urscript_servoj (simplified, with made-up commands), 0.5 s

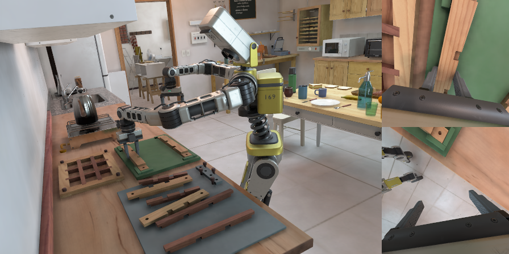R joints 99 44 -93 95 97 -93 -33, 471 -200 150, 0 0 -100, 100 -9 0, 110. L joints 79 29 -81 61 -100 88 -18, 572 215 35, 0 0 -100, -77 -64 0, 38. Torso joints 453. Base. Camera 4 1318 544, 23 -92 -32, -97 -21 -10
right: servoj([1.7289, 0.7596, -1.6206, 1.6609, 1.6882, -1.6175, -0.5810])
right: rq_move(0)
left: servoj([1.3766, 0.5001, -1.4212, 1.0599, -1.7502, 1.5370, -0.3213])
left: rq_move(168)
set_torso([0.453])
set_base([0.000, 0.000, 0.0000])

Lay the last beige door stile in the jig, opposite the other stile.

left: servoj([1.3776, 0.5012, -1.4185, 1.0545, -1.7428, 1.5426, -0.3283])
left: rq_move(135)
